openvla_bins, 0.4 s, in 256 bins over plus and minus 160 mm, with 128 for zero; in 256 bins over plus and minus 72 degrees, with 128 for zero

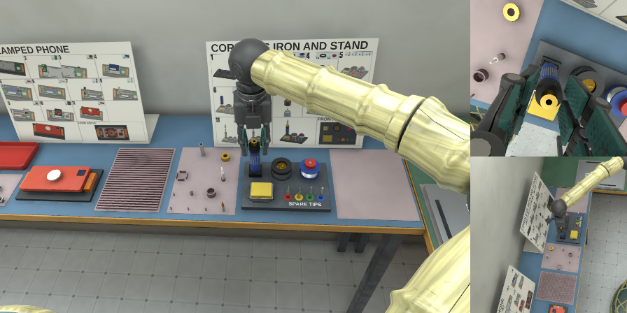R 47 -32 864, 7 67 74, 100 -5 -5, 35. Camera 755, -7 -67 -74

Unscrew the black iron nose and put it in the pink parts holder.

128 128 128 130 144 147 81
